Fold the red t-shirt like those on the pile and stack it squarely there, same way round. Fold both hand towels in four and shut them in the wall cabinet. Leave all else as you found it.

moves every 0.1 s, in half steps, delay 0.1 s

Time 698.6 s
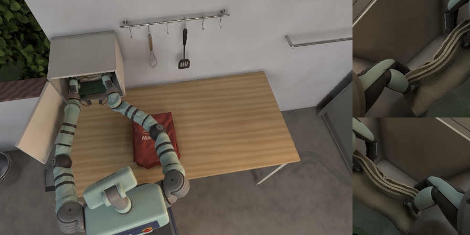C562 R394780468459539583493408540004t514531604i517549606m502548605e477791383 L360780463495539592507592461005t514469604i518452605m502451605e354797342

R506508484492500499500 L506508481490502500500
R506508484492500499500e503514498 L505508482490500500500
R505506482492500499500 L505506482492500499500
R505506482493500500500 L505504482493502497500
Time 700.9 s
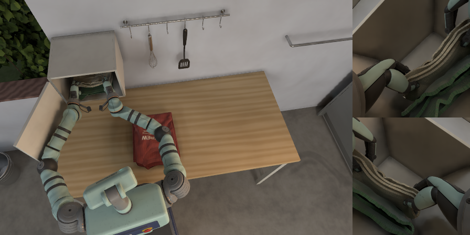C562 R396785461460550577491414551004t514531604i517549606m504548605e482797383 L361785455497551586508586449005t514469604i518452605m502451605e342792335

hold
hold
hold
hold
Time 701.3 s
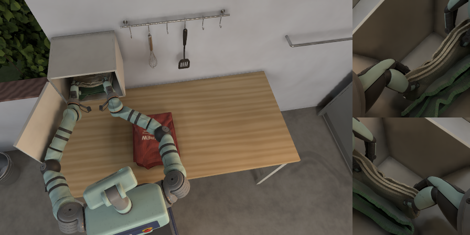C562 R396785461460550577491414551004t514531604i517549606m504548605e482797383 L361785455497551586508586449005t514469604i518452605m502451605e344796335

R501496502 L501496502 B499500500
R500496507 L500496507 B496501500
R501496512 L501496512 B492501500
R499494513 L499494513 B490501500
R499492516 L499492516m502512495 B488502500
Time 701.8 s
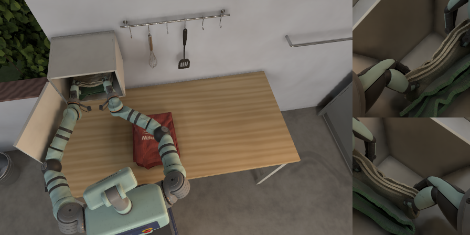C562 R396786462460550577491414551004t514531604i517549606m504548605e481796380 L361786456497552586508585449005t514469604i518452605m502451605e347795335

R499494520 L498494521 B487502500
R499498523 L496496522 B486502500
R499498523 L499498523i498524488m502512494 B487502500
R498496518 L498496518 B489501500
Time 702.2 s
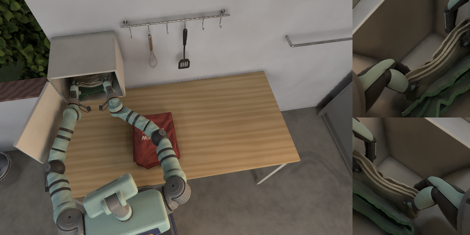C562 R396785461460550577491414551004t514531604i517549606m504548605e477792373 L361785455497551586508586449005t514469604i518452605m502451605e354793333

R500494514 L499496513 B492501500
R501498509 L501498509t504465480 B494501500
R501498504 L501498504m502512494
hold
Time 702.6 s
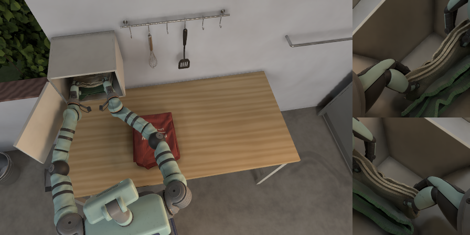C562 R396785461460549577491414551004t514531604i517549606m504548605e475790370 L361785455497551586508586449005t514470604i518453605m502452605e358791333

hold
hold
hold
hold
